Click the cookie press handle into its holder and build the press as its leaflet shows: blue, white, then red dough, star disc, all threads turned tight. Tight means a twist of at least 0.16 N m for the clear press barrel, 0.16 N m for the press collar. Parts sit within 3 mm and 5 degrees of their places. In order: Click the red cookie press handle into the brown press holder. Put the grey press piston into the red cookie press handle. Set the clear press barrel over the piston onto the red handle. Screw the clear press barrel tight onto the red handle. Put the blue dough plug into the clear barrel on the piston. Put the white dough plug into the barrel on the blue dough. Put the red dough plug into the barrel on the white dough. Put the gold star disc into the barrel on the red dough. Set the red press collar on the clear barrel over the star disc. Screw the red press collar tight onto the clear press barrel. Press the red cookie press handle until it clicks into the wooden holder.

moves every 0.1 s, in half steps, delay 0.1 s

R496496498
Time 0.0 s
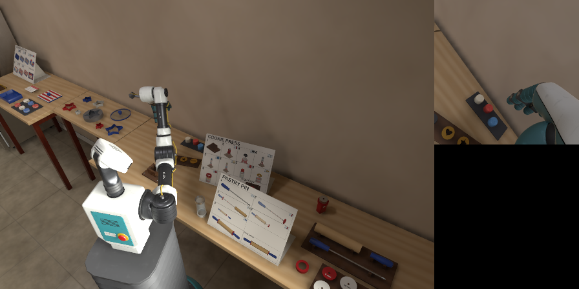C540 R408739602501600500524500597096t515488623i521606624m504606625r487607622l472604602e423748526

R497490496
R497476496e501478498
R497460496e499462497
R497446496e500448496
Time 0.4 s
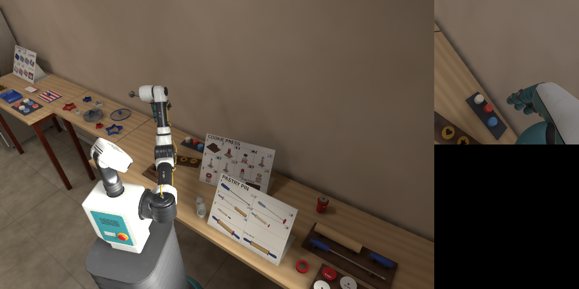C540 R408735602500600500524500597096t515488623i521606624m504606625r487607622l472604602e423743526

R496452498e499452497
R498464499e500464500
R498482499
R498496499
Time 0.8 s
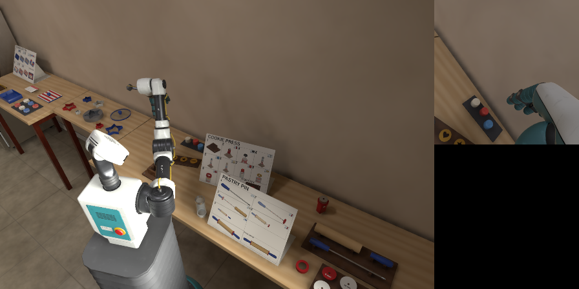C540 R408727602500600500524500597096t515488623i521606624m504606625r487607622l472604602e423735525

hold
hold
hold
hold
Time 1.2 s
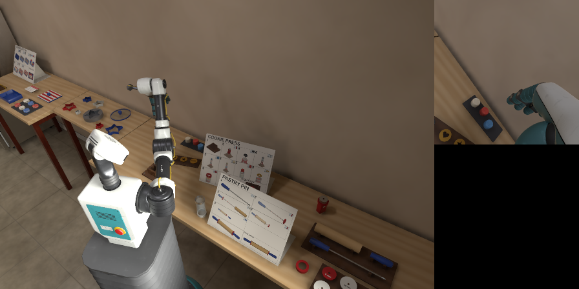C540 R408727602500600500524500597096t515488623i521606624m504606625r487607622l472604602e423735525

hold
Rr500497501
Ri501500500m501500500r500476499l501488505
Ri502500500m502500500r501442481l505457504
Rr502439455l507437481
Ri502500500r502461450l505449456
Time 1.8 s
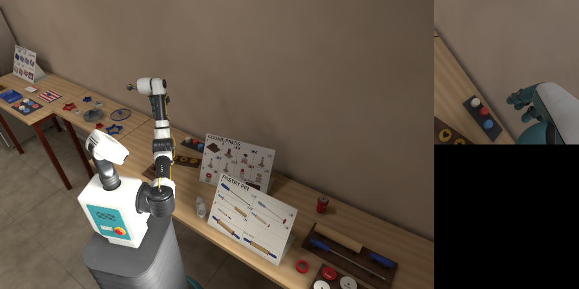C540 R408727602500600500524500597096t515488623i522605624m505606625r487564614l475576609e423735525

Rl503476457
Rr501499488
Rl500501491
R502496501503502499500r501500498l500501497
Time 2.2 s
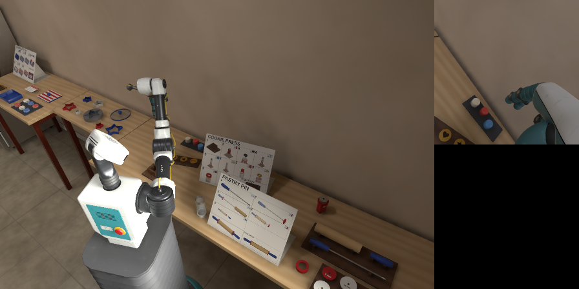C540 R408727602500600500524500597096t515488623i524605624m506606625r490540571l479538563e423735525

R514494507507508499500r500500498l500501497
R530490516512516499500r500501496
R548486525518524500500
R561482530522530500500r500500498
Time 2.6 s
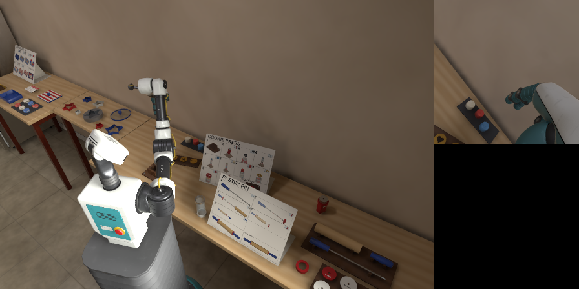C540 R413726605501600506532494595096t515488623i524605624m506606625r490540567l478539560e425736525

R567480528525532500500
R567476526526530498500
R568476522526528498500
R567476519526528498500
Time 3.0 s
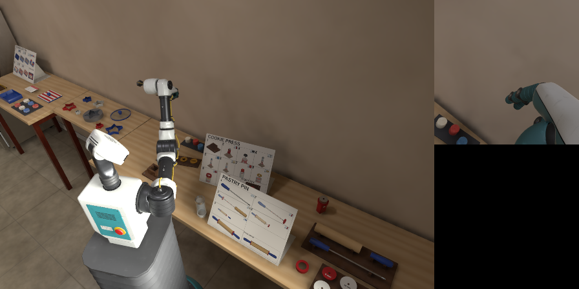C540 R427723612504597522551479583096t515488623i524605624m506606625r490540566l478539559e429739526

R569474516529528497500
R568472513529528497500
R567470510527526496500
R569468507528526494500
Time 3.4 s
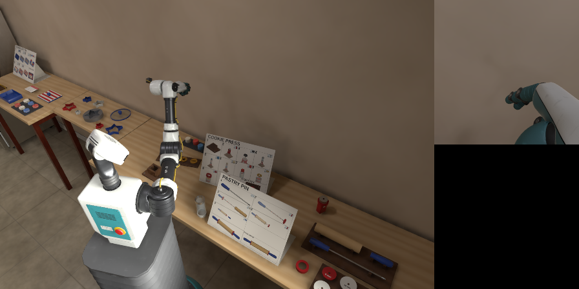C540 R442718616511591539566463566096t515488623i524605624m506606625r490540566l478539559e433742526

R568466504528526494500
R565468500526524493500
R551472497521518495500
R534480495515512497500
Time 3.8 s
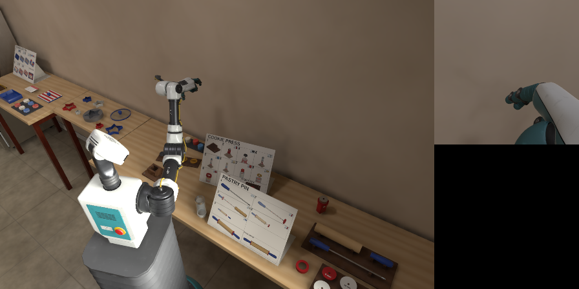C540 R457711618522582552574450546096t515488623i524605624m506606625r490540566l478539559e436744525

R515488497508508497500
R504494497
hold
hold
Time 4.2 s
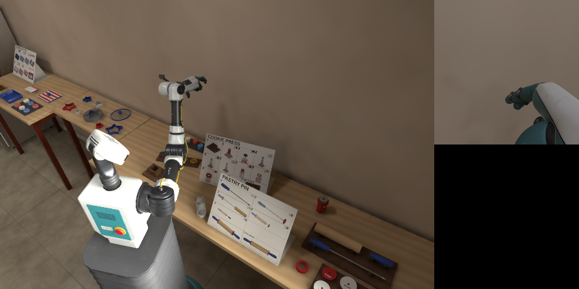C540 R461710618526579555575447540096t515488623i524605624m506606625r490540566l478539559e437744525

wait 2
R496496498
R493494496
R493492496
hold
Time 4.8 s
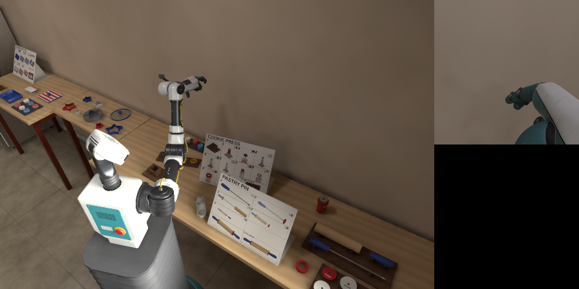C540 R460709617526579555575447540096t515488623i524605624m506606625r490540566l478539559e437744525

hold
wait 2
R503494499503502499500
R512488499508504497500
R525480500514506496500
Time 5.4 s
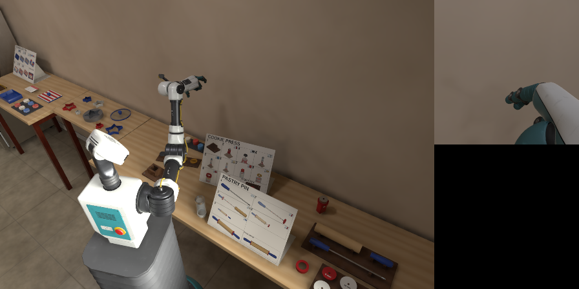C540 R461708618527578557575446538096t515488623i524605624m506606625r490540566l478539559e437744525

R537470499519510494500
R547462500524514492500
R556454498530516491500
R564446495535516489500
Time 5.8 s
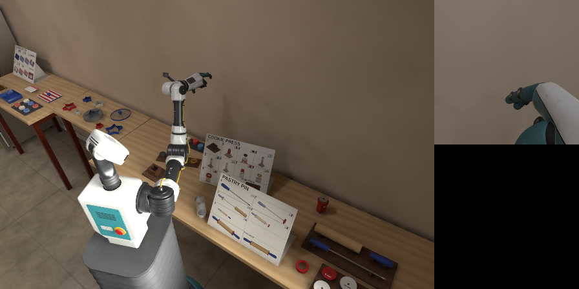C540 R472701618536566566575438522096t515488623i524605624m506606625r490540566l478539559e440745525

R571436490540516485500
R574428484544516480500
R575420478548514478500
R572414470550512474500
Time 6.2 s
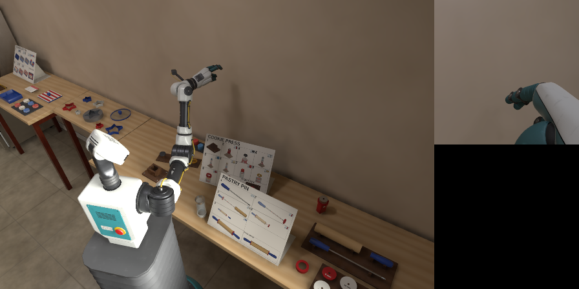C540 R488686616550539577567426494096t515488623i524605624m506606625r490540566l478539559e447746524

R566410465550508470500
R557408460548504464500
R546410456545500461500
R536414453543496457500
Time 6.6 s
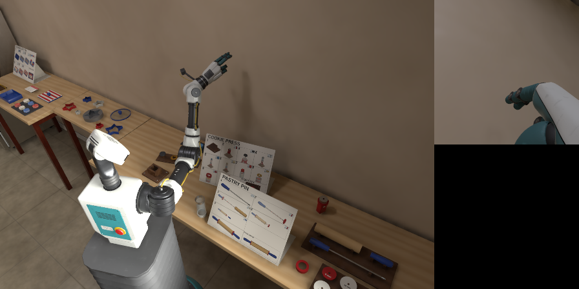C540 R501667609557499582549420466096t515488623i524605624m506606625r490540566l478539559e455747522

R522420453538490454500
R510428455530486450500
R499440459522482450500
R491454466513478450500
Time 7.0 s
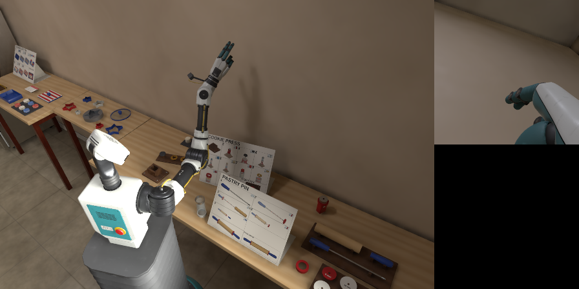C540 R504651601543464583525416451096t515488623i524605624m506606625r490540566l478539559e465748518

R487468473504476450500
R484486478496474453500
R483500484487474457500
R484514487477474461500
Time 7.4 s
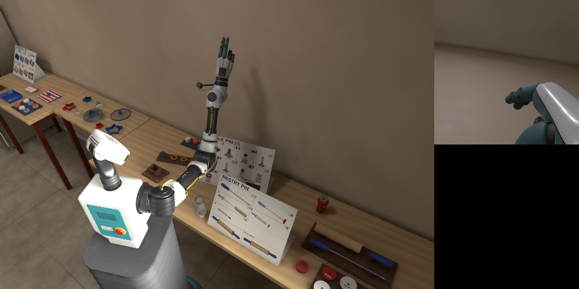C540 R501648597515457589505410456096t515488623i524605624m506606625r490540566l478539559e474749514

R489524490472476467500
R495534493467478473500
R501542494462482478500
R510548494460486481500
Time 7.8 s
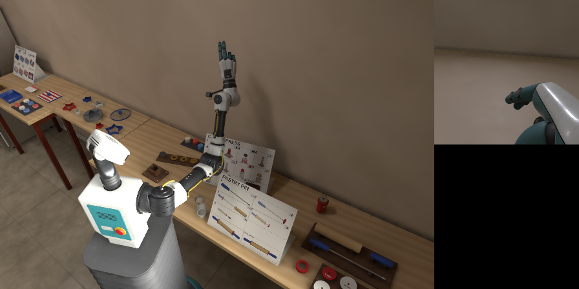C540 R500656597493477597491403477096t515488623i524605624m506606625r490540566l478539559e481749509

R516552495459488488500
R520550492459492492500
R521548491462496496500
R522544489465498498500
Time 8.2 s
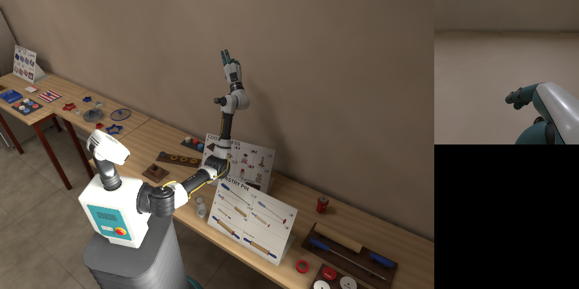C540 R505669596487506599485401504096t515488623i524605624m506606625r490540566l478539559e487749504

R523540487469498499500
R523534487473500499500
R518528487478502500500
R512520490481502501500
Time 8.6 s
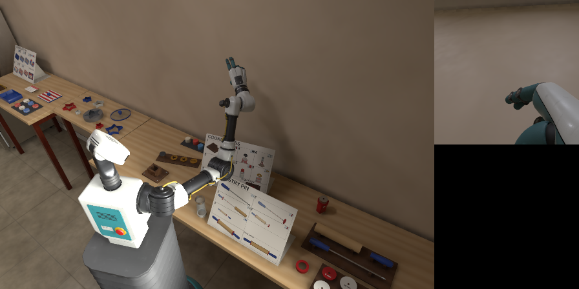C540 R510677594487525596485404523096t515488623i524605624m506606625r490540566l478539559e491749501

R506512492487502502500
R502504496
R497500496498500499500
hold
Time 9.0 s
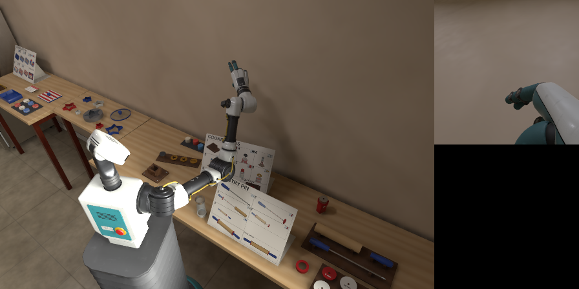C540 R511680593487531594486405529096t515488623i524605624m506606625r490540566l478539559e492749500

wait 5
R495494497
hold
hold
hold
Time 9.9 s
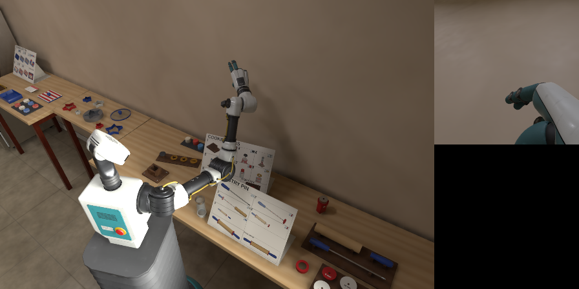C540 R511680593487531594486405529096t515488623i524605624m506606625r490540566l478539559e492749500

hold
B499497500
B498491499
B497486499
R505498494 B496481499
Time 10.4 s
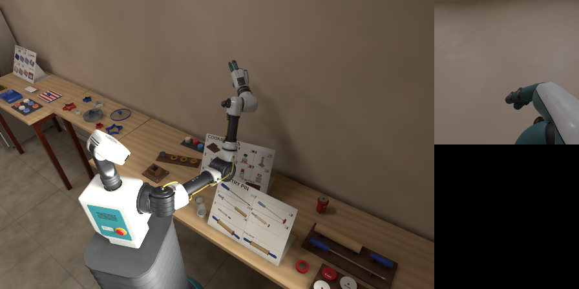C540 R514679591487531594486405529096t515488623i524605624m506606625r490540566l478539559e495749498

B495476498
B494471498
B493467497
B491464497
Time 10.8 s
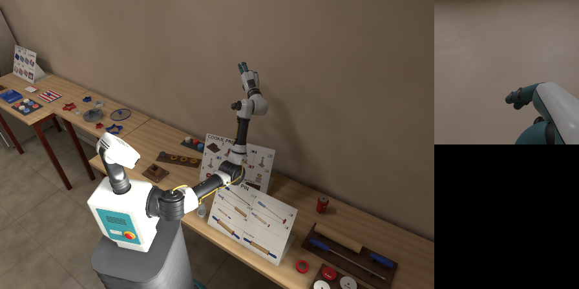C540 R526680585488531594486405529096t515488623i524605624m506606625r490540566l478539559e506749492

B491461497
B491458497
B490456497
B490455497
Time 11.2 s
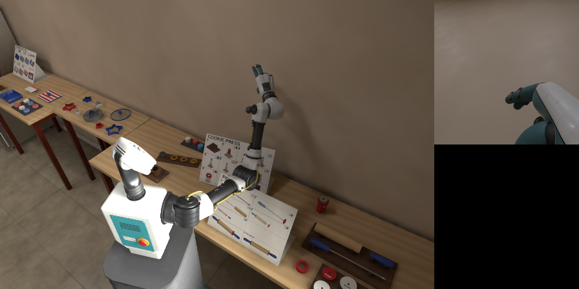C540 R544680575489531594486405529096t515488623i524605624m506606625r490540566l478539559e523749483

B490454496
B490454496
B490454496
B490456497
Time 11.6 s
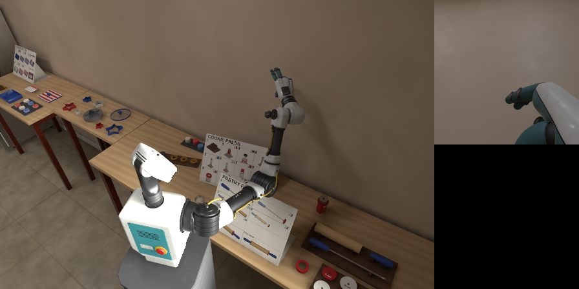C540 R564680565490531595487405529096t515488623i524605624m506606625r490540566l478539559e541749473

B490458497
B491460497
B492464497
B493467497
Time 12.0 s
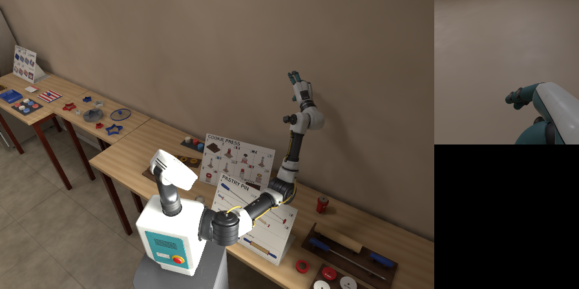C540 R581680555491531595487405529096t515488623i524605624m506606625r490540566l478539559e557749464

B493471498
B494475498
B496479498
B497485499
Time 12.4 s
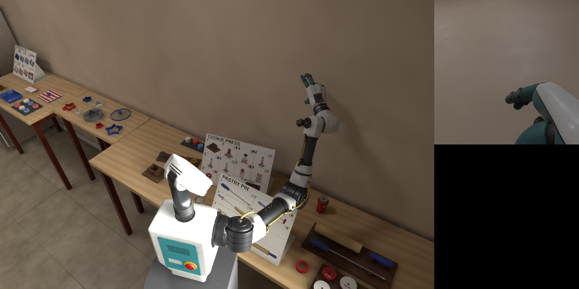C540 R591680549491531595487405529096t515488623i524605624m506606625r490540566l478539559e567749458

B498490500
hold
hold
hold
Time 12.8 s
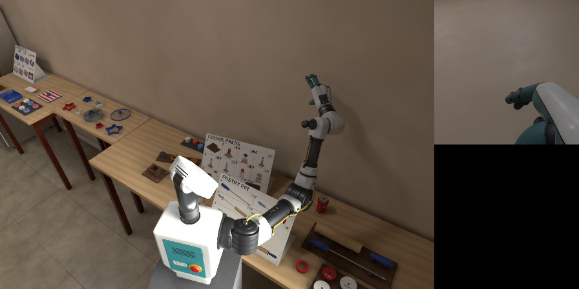C540 R594680548491531595487405530096t515488623i524605624m506606625r490540566l478539559e570749456

hold
hold
hold
hold
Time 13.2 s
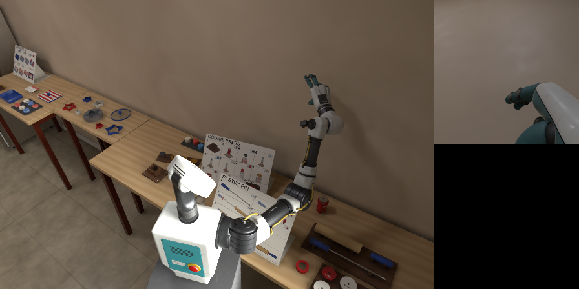C540 R594680548491531595487405530096t515488623i524605624m506606625r490540566l478539559e570749456

hold
hold
hold
hold
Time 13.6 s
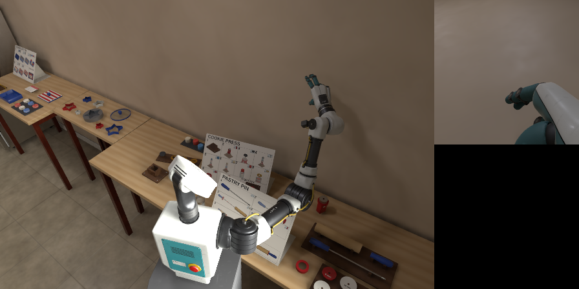C540 R594680548491531595487405530096t515488623i524605624m506606625r490540566l478539559e570749456

R502512492496498500500t500509501i500492501m500491500
R507532488489498499500t500512501m500488500
R512552481483496498500t500508501i500493501m500488500
R514564478479496498500t500505500i500495500m500495500
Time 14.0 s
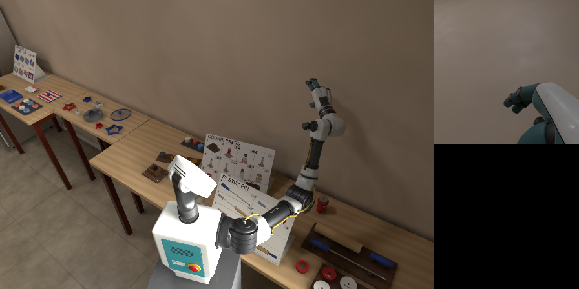C540 R595686546490537592486408536083t515498624i524597625m506595625r490540566l478539559e572751453

R517578473475494496500t500501500i500498500m501500500
R519590472471494496500t500511501i500496501m500496500r500500499l501500499
R523596469469494495500t500502500i500498500m500499500r499500500l501500500
R523598469469492495500t500511501i500495501m500494500r500500499l500500499
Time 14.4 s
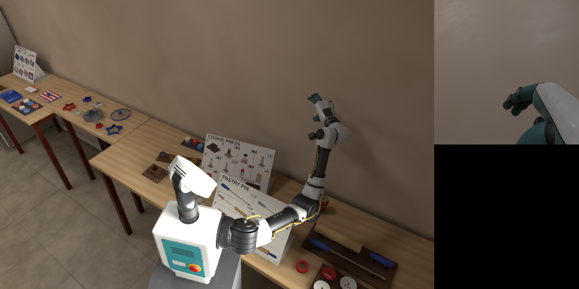C540 R600705540488554583482416552073t515505625i524593626m506592625r490540566l479539559e577756444

R521600468469492495500t500496499i500499499m500501500r500500501l500500501
R520598470469494495500
R522598471467494494500
R522598471467492494500i500501500
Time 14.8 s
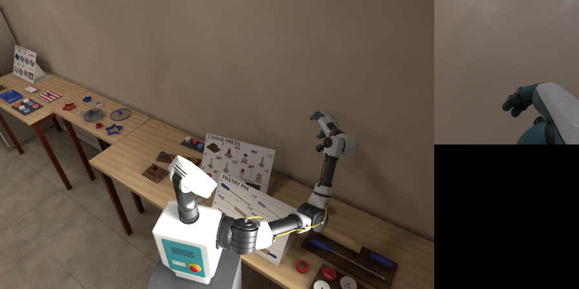C540 R605727534487572569477431568076t515501624i524592625m506592625r490540567l479539560e580759436

R522600471468492492500r500500499
R523602469470494493500
R523600469470494493500
R522598471470494493500
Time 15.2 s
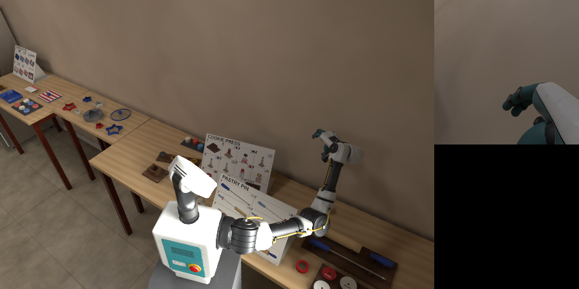C540 R611749527487585551470448580077t515501624i524592626m506593625r490540566l479539560e581761432

R519600472469492490500
R519602472469494490500
R519602472471494491500
R519602472471494491500
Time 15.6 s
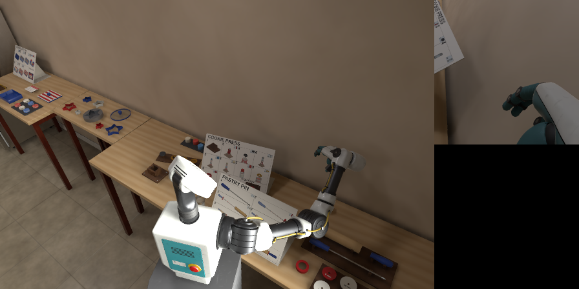C540 R616771521491595531464468588077t515501624i524592626m506593625r490540566l479539560e580764433

R518602474472494490500
R518602474472494490500
R517600475475494491500
R516596479478494491500
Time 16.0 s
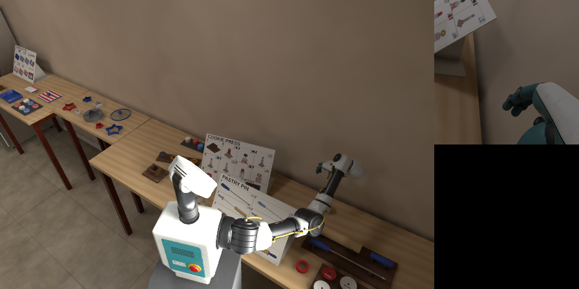C540 R620793515495599512459487590077t515501624i524592626m506593625r490540566l479539560e577765438

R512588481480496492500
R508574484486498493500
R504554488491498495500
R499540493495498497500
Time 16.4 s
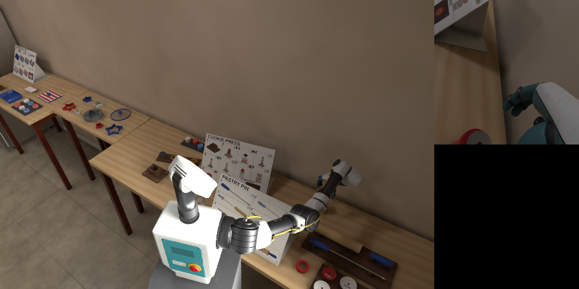C540 R623810512499600501456499590077t515501624i524592626m506593625r490540566l479539560e574765442

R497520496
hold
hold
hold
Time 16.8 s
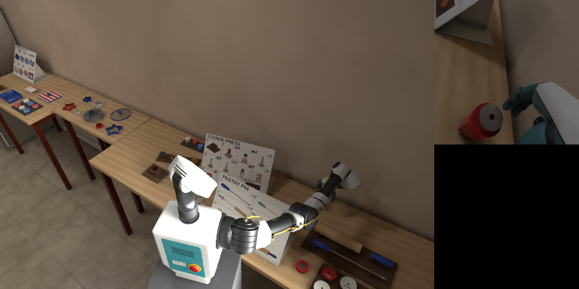C540 R623813512500600500456500590077t515501624i524592626m506593625r490540566l479539560e573765444

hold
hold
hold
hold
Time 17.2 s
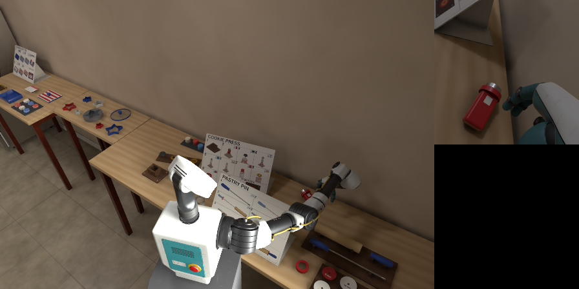C540 R623813512500600500456500590077t515501624i524592626m506593625r490540566l479539560e573765444

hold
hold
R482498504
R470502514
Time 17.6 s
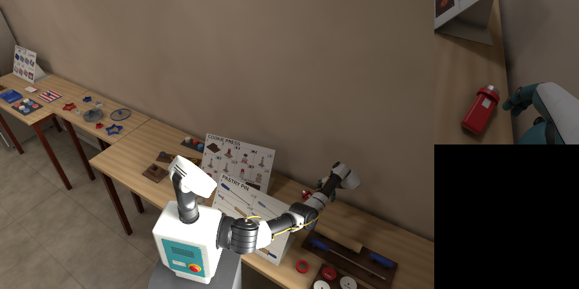C540 R623813512500600500456500590077t515501624i524592626m506593625r490540566l479539560e573766443

R466516518
R470526518501502498500
R479538509
R487542502
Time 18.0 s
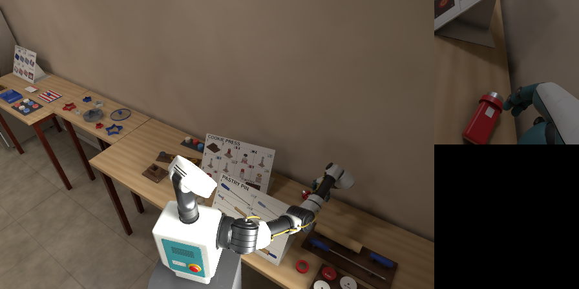C540 R618819516501600500456500590077t515501624i524592626m506593625r490540566l479539560e570771444

R495536497
R496524498500500500500
R496510498
hold
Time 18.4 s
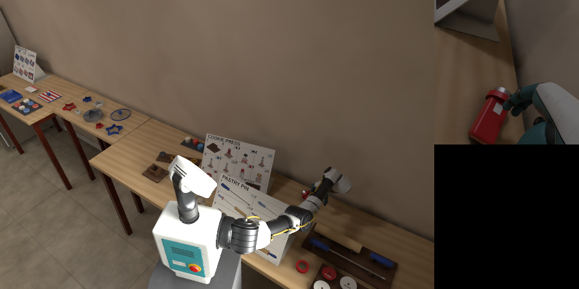C540 R617825516500600500456500590077t515501624i524592626m506593625r490540566l479539560e569771445

hold
hold
R501494489500506500500t500501500i500499500m500499500
R503492481498514499500
R505490473498522499500
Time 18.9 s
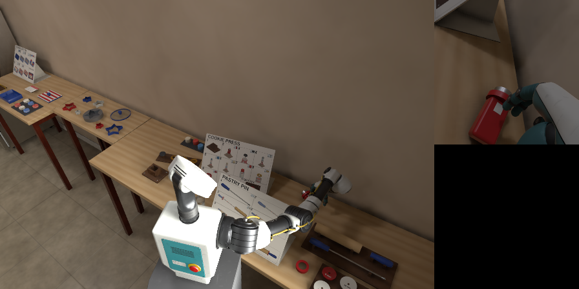C540 R618825515500600500459500591076t515501624i524592626m506592625r490540566l479539560e570773442

R506488471500528500500
R509486466501532498500
R511484461501536498500
R511484458500540500500
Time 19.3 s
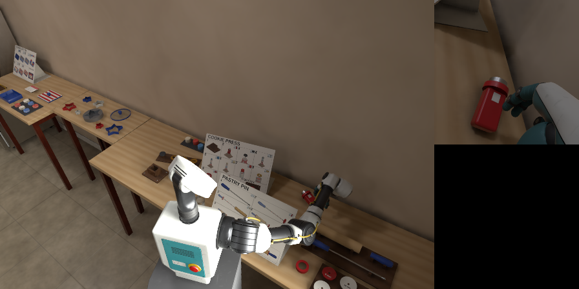C540 R620823509501600499478501598075t515501624i524592625m506592625r490540566l479539560e572781428

R512484459500540500500
R512484459498540499500
R512484459498540499500
R511484458498540499500
